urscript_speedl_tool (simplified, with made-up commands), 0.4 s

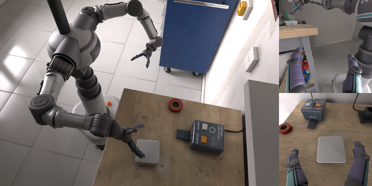R 14 726 271, 77 64 -4, -2 -4 -100, 83, tips 0 -58 91, 8 57 92, -8 57 92. L 6 866 766, -55 7 -83, -83 12 55, 83, tips 0 50 96, 8 -49 97, -8 -49 97. Camera 1732, 0 84 55, 100 0 0

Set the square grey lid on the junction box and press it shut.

right: speedl(in_tool([0.002, -0.068, -0.112, 0.00, 0.00, 0.00]), a=5)
right: rq_move(0)
right: set_thumb([0.000, 0.000, 0.000])
right: set_index([0.000, 0.000, 0.000])
right: set_middle([0.000, 0.000, 0.000])
left: speedl(in_tool([0.000, 0.000, 0.000, 0.00, 0.00, 0.00]), a=5)
left: rq_move(0)
left: set_thumb([0.000, 0.000, 0.000])
left: set_index([0.000, 0.000, 0.000])
left: set_middle([0.000, 0.000, 0.000])
